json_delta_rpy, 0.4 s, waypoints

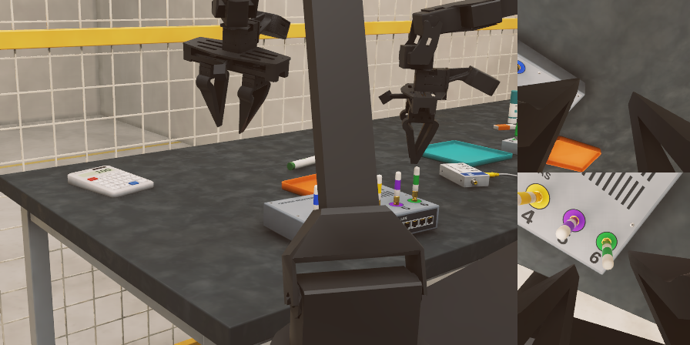R 366 -83 123, 1 0 -100, 60 -80 1, 36. L 487 204 194, 16 -11 -98, 96 24 13, 36. Camera -217 846 376, 69 -68 -26, -70 -71 2

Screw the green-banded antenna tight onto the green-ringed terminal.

{"right": {"position": {"x": -1.6, "y": -2.6, "z": -9.3}, "rotation": {"roll": -0.2, "pitch": 0.1, "yaw": 0.3}, "grip": 0.31}}
